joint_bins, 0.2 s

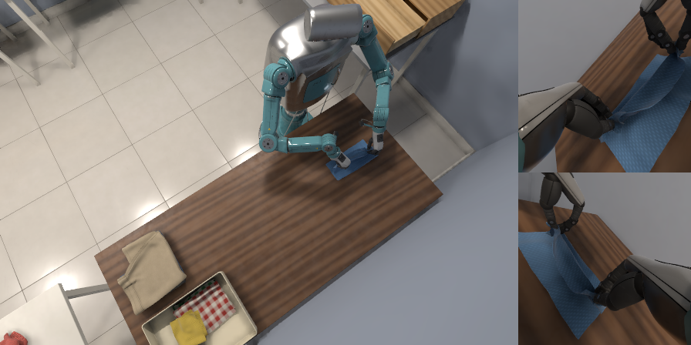R joints 43 34 -52 108 29 -69 40, 506 -119 69, -1 8 -100, 96 29 2, 0, tips 16 36 125, 21 48 125, 6 48 125. L joints 45 23 -52 97 25 -69 35, 535 70 60, 0 -7 -100, -94 33 -2, 0, tips 16 -39 123, 21 -53 125, 5 -53 124. Torso joints 305. Base. Camera 650 -747 1487, -24 17 -96, 57 82 0

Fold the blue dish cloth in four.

133 126 131 124 130 132 124 0 128 128 128 128 128 128 128 128 128 130 128 129 127 127 131 127 0 128 128 128 128 128 128 128 128 128 128 128 128 128
